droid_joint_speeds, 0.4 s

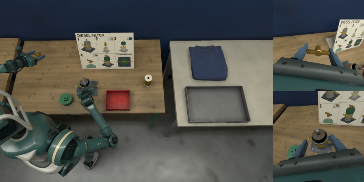R joints 28 30 -33 129 -139 74 10, 455 -51 168, 57 58 -59, 72 -69 1, 76. L joints 96 78 -85 132 -129 66 63, 492 293 288, 82 0 -57, 0 -100 0, 68. Torso joints 400. Base. Camera 105 -597 1405, 34 15 -93, 41 -91 0

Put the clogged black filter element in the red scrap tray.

[0.04, -0.17, -0.15, -0.30, -0.15, -0.16, -0.09, 0.31, 0.00, 0.00, 0.00, 0.00, 0.00, 0.00, 0.00, 0.47, 0.000, 0.000, 0.000, 0.000]
